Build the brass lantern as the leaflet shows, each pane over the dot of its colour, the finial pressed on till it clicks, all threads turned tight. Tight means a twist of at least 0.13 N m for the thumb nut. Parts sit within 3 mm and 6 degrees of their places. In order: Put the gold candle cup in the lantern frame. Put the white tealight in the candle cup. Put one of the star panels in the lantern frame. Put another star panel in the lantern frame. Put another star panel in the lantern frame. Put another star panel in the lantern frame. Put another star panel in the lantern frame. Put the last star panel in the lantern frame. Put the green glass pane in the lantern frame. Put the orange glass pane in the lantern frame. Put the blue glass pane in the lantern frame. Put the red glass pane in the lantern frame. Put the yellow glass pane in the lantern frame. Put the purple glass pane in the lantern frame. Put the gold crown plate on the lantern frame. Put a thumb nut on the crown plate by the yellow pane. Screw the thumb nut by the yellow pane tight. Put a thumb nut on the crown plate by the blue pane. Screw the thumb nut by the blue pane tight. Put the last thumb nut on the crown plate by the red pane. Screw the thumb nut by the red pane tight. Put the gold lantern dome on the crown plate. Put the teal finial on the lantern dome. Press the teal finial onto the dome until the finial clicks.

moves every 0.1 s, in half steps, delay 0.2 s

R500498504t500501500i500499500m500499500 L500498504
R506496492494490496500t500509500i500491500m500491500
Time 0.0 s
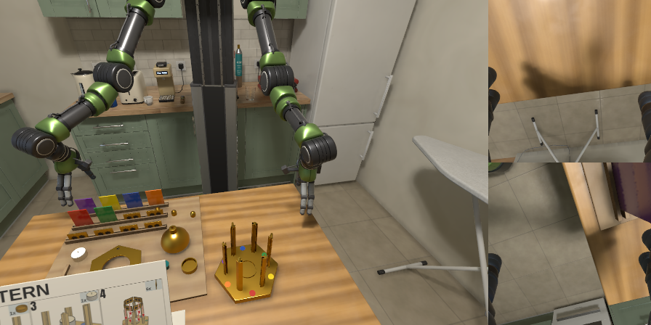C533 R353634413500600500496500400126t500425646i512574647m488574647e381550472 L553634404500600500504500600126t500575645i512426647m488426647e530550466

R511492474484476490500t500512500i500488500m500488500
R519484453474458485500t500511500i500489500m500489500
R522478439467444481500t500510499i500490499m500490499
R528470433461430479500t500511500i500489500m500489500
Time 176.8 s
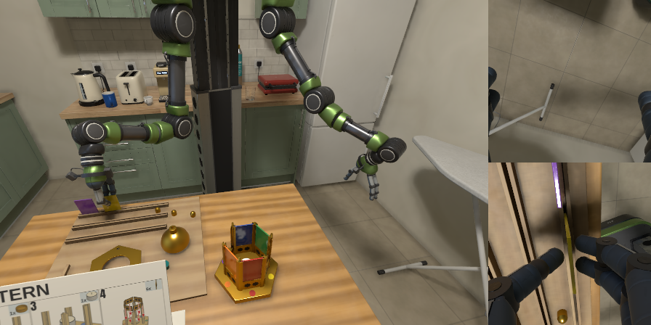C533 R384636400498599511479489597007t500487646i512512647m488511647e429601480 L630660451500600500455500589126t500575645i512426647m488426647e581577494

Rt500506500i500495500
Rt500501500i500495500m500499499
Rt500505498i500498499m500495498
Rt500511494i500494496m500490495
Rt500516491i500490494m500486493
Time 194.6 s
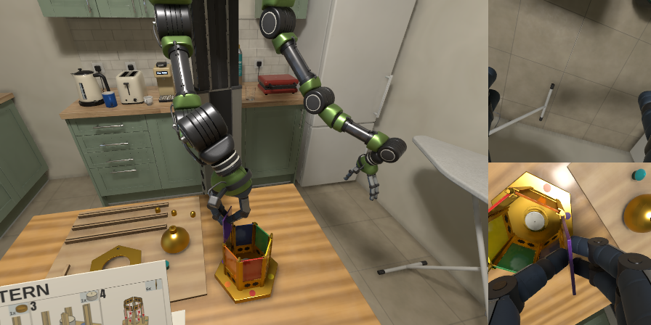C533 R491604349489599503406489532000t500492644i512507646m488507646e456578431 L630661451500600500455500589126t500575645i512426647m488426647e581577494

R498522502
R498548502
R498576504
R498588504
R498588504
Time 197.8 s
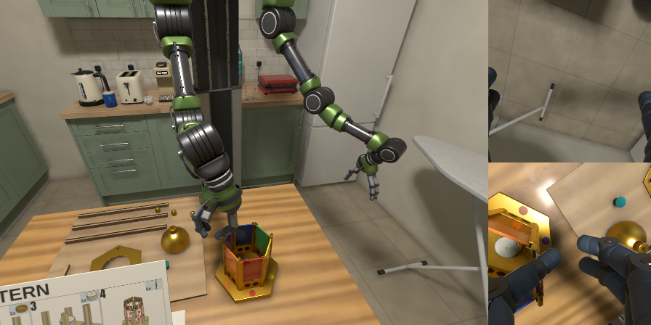C533 R478613345470595494407472523015t500484646i512515646m488516647e454580432 L630661451500600500455500589126t500575645i512426647m488426647e581577494

R345488480500458562500
R334490488508454564500
R330494496516450562500
R328500499520446558500
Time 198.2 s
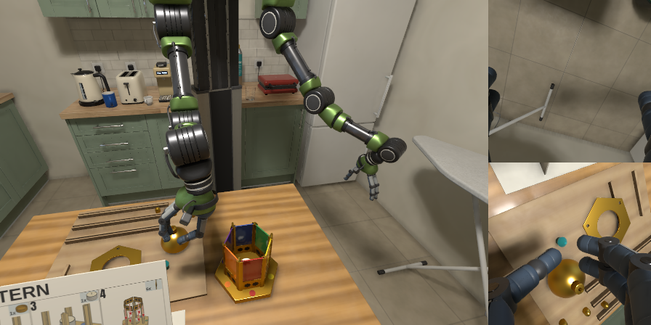C533 R454611341444581482417444504015t500484646i512515646m488516647e451581432 L630661451500600500455500589126t500575645i512426647m488426647e581577494

R328508499521442553500
R328524503525438545500
R328536511531436539500
R333548522535434529500
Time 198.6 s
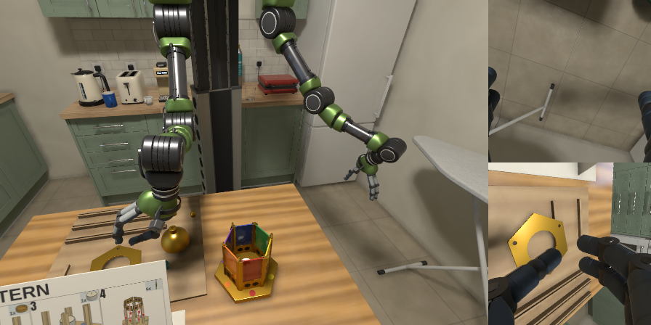C533 R426612340429564470441423475015t500484646i512515646m488516647e444584435 L630661451500600500455500589126t500575645i512426647m488426647e581577494

R337556534539434521500
R343564548542436513500
R348564560542436507500
R352560574544436501500
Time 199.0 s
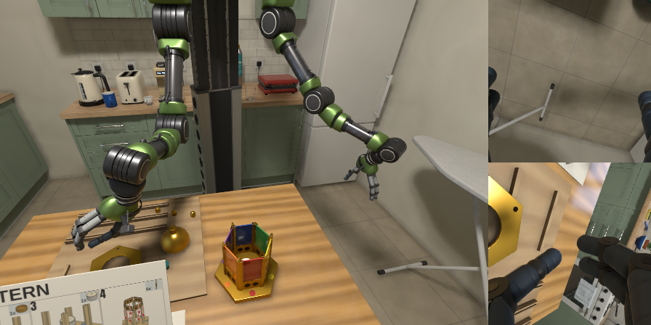C533 R400620343434562458466425443015t500484646i512515646m488516647e435588442 L630660451500600500455500589126t500575645i512426647m488426647e581577494

R354552584542436495500
R356540594542436493500
R357526602540438491500
R361510610538440491500
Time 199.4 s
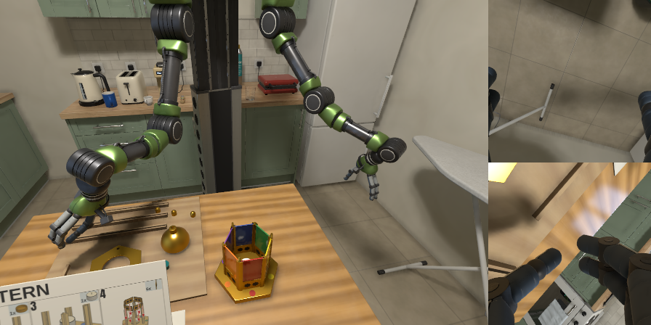C533 R376629355450573453491442419015t500484646i512515646m488516647e425592449 L630660451500600500455500589126t500575645i512426647m488426647e581577494

R369494611536444493500
R389486603532452493500
R410482586526462495500
R443486558
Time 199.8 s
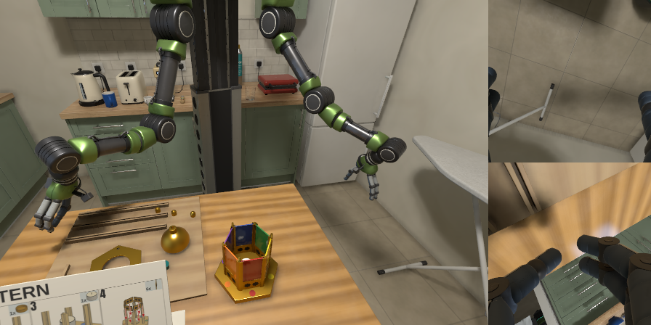C533 R355630372468584456515458410015t500484646i512515646m488516647e417593455 L630660451500600500455500589126t500575645i512426647m488426647e581577494

R471490531508488500500
hold
hold
hold
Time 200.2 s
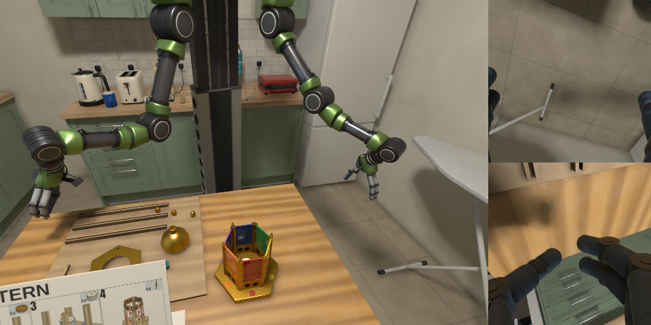C533 R348629379474587459524464410015t500484646i512515646m488516647e414592456 L630660451500600500455500589126t500575645i512426647m488426647e581577494

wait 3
R502500502
hold
hold
R502494502 L500496502
R502484504e500486498 L500484502e502482496
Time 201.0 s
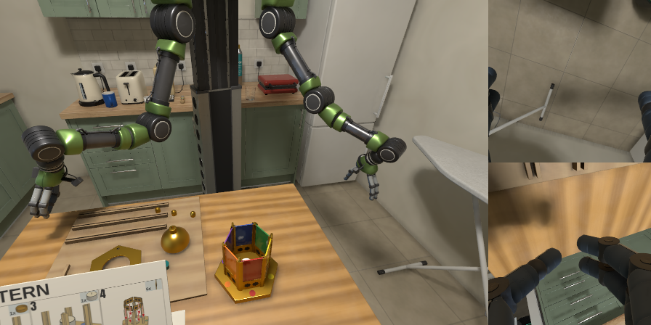C533 R349629379474587459524465410015t500484646i512515646m488516647e414593456 L630660451500600500455500589126t500575645i512426647m488426647e581577494

R500466504e500468498 L500468502e502466496
R500448502e500452498 L500450504e502452498
R500434502e498444496 L498434504e502442498
R500432502e498440496 L498432504e502438498
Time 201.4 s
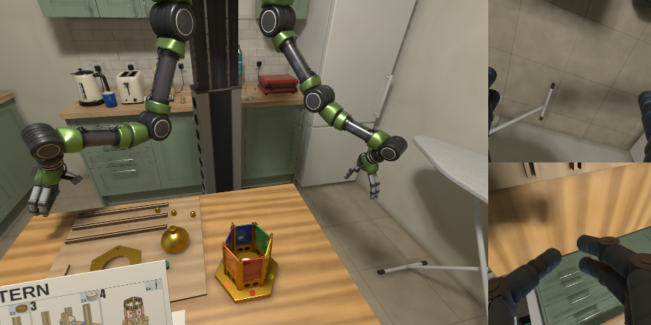C533 R349625379474587459524465410015t500484646i512515646m488516647e414589456 L630657451500600500455500589126t500575645i512426647m488426647e581573494

R500432502e500438496 L498432504e504434496
R500436502e500438496 L500434502e504434496
R500434502e500438496 L500434502e506432494
R500434502e500438498 L500434502e506432494
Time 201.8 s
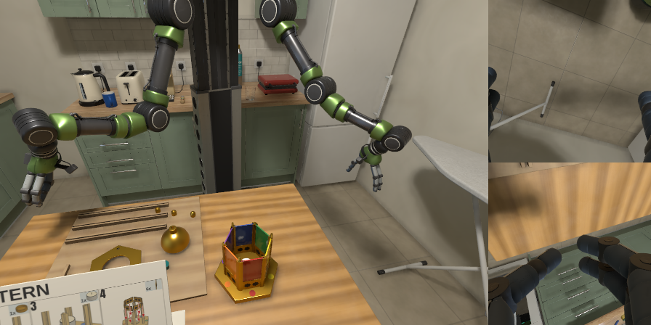C533 R349614378474587459525465410015t500484646i512515646m488516647e414579456 L630646451500600500455500589126t500575645i512426647m488426647e581564494

R500436504e500438498 L498436504e504434496
R500440504e500438498 L498440504e502436498
R500452504e502440500 L498450504e504434496
R500466502e502456500 L500466504e504450494
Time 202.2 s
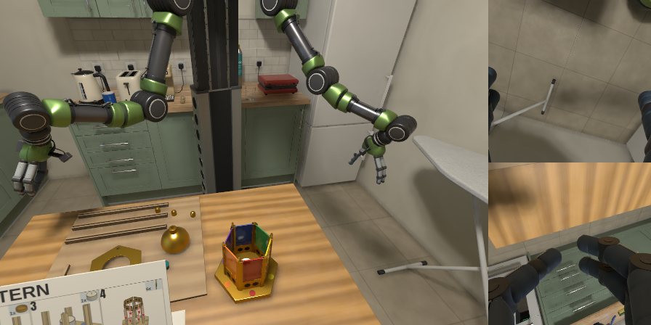C533 R349604379474587459524465410015t500484646i512515646m488516647e414569456 L630636451500600500455500589126t500575645i512426647m488426647e581554494

hold
hold
R502496502 L500496502
hold
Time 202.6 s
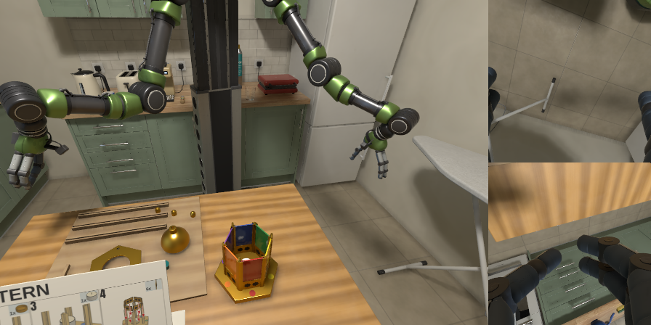C533 R349601379474587459524465410015t500484646i512515646m488516647e414564456 L630632451500600500455500589126t500575645i512426647m488426647e581548494

hold
hold
B500500501
B498498507
B496494517
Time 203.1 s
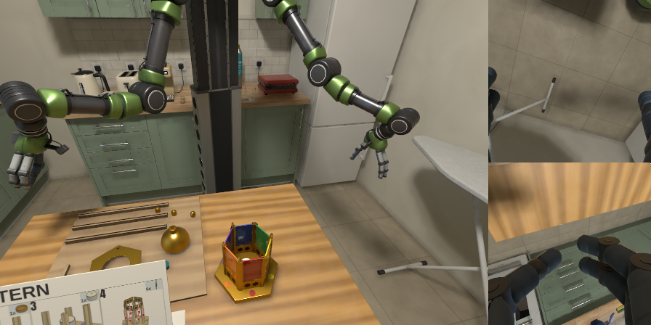C533 R349600378474587459525465410015t500484646i512515646m488516647e414564456 L630632451500600500455500589126t500575645i512426647m488426647e581548494

B492490529
B490486541
B487483552
B485480561
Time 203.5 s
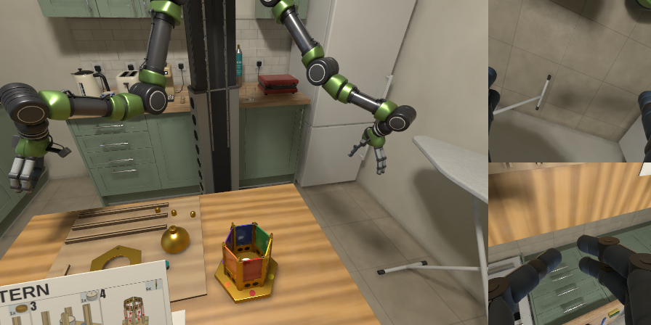C533 R357600370477587457531465412015t500484646i512515646m488516647e416564453 L632632463500600500449500586126t500575645i512426647m488426647e579548503

R498500502 B483477568
B483475575
B482473580
B481473582
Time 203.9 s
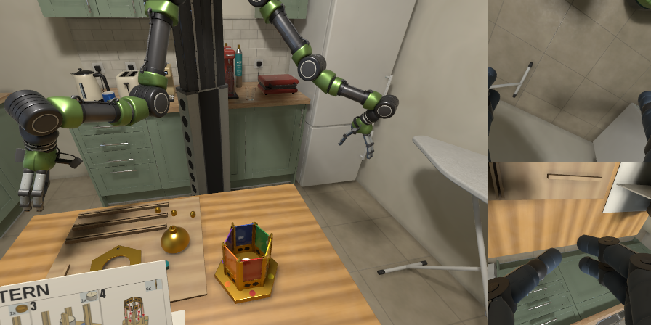C533 R375600354484587454545465418015t500484646i512515646m488516647e419564446 L631632491500600500436500576126t500575645i512426647m488426647e574548518

B480472582
B481473582
B482473579
B483475574
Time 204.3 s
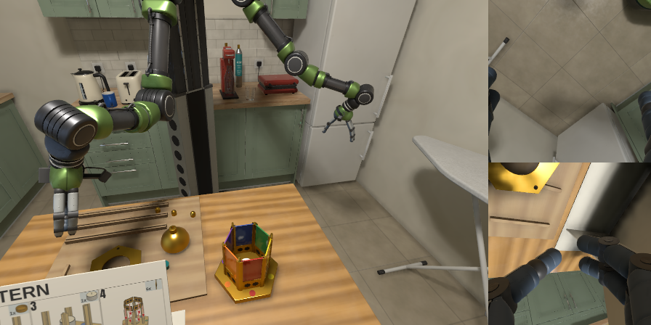C533 R410601335497587451565465433015t500484646i512515646m488516647e430564434 L622632534500600500418500557126t500575645i512426647m488426647e558548548

B484477567
B486481560
B488484550
B490487540
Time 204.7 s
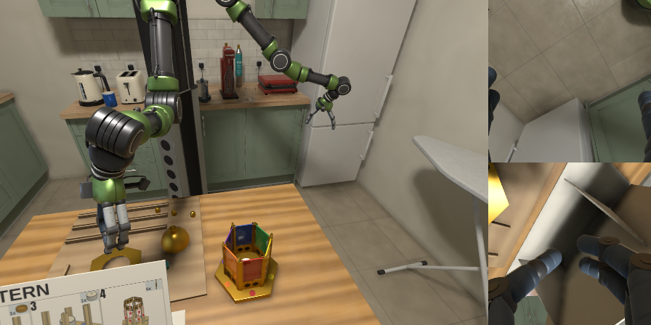C533 R438601327506587452577465447015t500484646i512515646m488516647e439564428 L607632563500600500408500540126t500575645i512426647m488426647e542548564

B493491528
B496495516
hold
hold
